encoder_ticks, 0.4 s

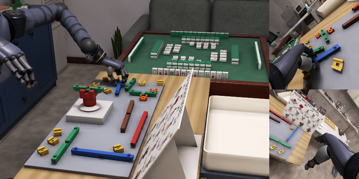R joints 92 77 -50 123 87 -99 43, 424 -334 329, 0 0 -100, 100 0 0, 96, tips 15 -12 123, 21 106 124, 4 106 125, -13 107 122, -28 104 102. L joints 76 83 -100 124 23 -51 81, 492 372 32, 19 4 -98, -96 -18 -19, 12, tips 15 -32 124, 24 -59 126, 6 -59 125, -10 -40 64, -22 -39 58. Torso joints 610. Camera 1033 -1199 743, -26 87 -41, 96 28 -2
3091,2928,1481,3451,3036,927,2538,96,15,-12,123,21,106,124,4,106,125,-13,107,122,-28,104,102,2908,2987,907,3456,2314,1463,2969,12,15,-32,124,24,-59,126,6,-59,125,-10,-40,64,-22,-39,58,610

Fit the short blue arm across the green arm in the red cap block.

3090,2929,1481,3451,3036,928,2537,96,15,-12,123,21,106,124,4,106,125,-13,107,122,-28,104,102,2938,2995,937,3487,2374,1422,2929,0,17,-50,118,23,-49,122,5,-51,122,-10,-40,60,-20,-39,55,610
